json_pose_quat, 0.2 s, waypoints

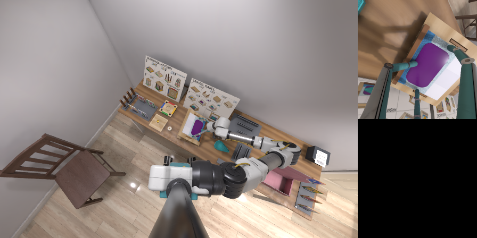R 396 -169 69, 13 39 -91, 28 87 41, 121, tips 0 -6 199, 85 48 198, -84 48 198. Base. Camera 27 -8 1235, 36 3 -93, 6 -100 -1
{"arm": {"position": [0.396, -0.169, 0.069], "rotation": [0.034, 0.152, 0.966, 0.205], "gripper": 0.121, "thumb": [0.000, -0.006, 0.199], "index": [0.085, 0.048, 0.198], "middle": [-0.084, 0.048, 0.198]}, "base": [0.000, 0.000, 0.000]}

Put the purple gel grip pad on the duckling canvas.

{"arm": {"position": [0.395, -0.169, 0.069], "rotation": [0.033, 0.152, 0.966, 0.206], "gripper": 0.123, "thumb": [0.000, -0.009, 0.201]}}
